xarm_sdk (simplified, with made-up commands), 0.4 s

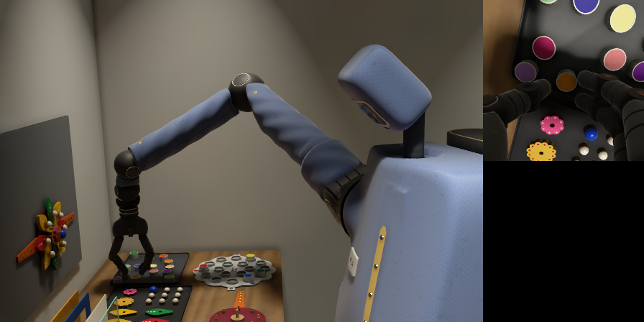R 635 -777 54, 0 -1 -100, -100 -6 0, 31, tips 0 -27 177, 15 26 178, -15 26 178. Base. Camera 523 941 707, -15 -97 -18, -99 15 -4
arm.set_servo_cartesian([634.6, -777.2, 54.0, -180.0, -0.4, -86.4])
arm.set_gripper_position(171)
arm.move_thumb(0.0, -27.2, 176.7)
arm.move_index(15.2, 26.0, 177.9)
arm.move_middle(-15.2, 26.0, 177.7)
base.move(0.0, 0.0, 0.0)

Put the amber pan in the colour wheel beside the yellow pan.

arm.set_servo_cartesian([632.5, -778.6, 40.6, -180.0, -0.4, -86.4])
arm.set_gripper_position(172)
arm.move_thumb(0.0, -26.9, 176.4)
arm.move_index(15.2, 26.1, 177.5)
arm.move_middle(-15.2, 26.2, 177.4)
base.move(0.1, 0.0, 0.0)
